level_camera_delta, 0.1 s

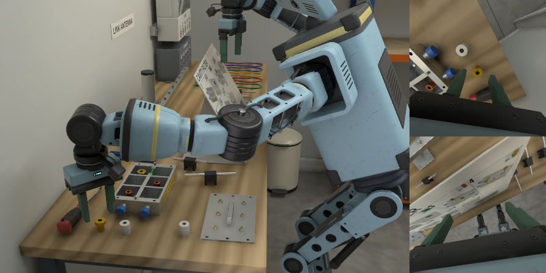R 85 334 1401, 0 100 0, 43 0 90, 110. L -239 535 792, -1 100 2, -81 1 -58, 47. Base. Camera 1468, 0 41 91, 100 1 0

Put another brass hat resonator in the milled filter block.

R500500500 L501515500500500500500
